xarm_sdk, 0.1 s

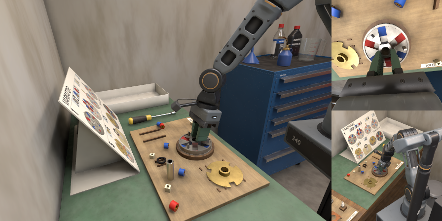R 487 -103 60, 22 6 -97, 29 -96 0, 21. Camera 632 417 403, -7 -90 -42, -99 10 -5
arm.set_servo_cartesian([486.8, -103.3, 59.8, 179.9, -13.2, 16.8])
arm.set_gripper_position(192)

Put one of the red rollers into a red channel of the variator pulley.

arm.set_servo_cartesian([486.7, -103.2, 59.8, 179.8, -13.2, 16.8])
arm.set_gripper_position(264)
